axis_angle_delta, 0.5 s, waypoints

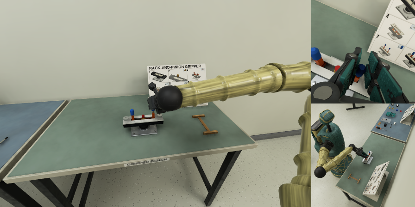R 658 -139 155, 82 6 -57, 8 -100 0, 17. Head -14 32. Camera 137 -22 488, 82 -21 -53, -24 -97 0

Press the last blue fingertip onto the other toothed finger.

position: 0.0 -0.1 -1.2; gripper: 0.0
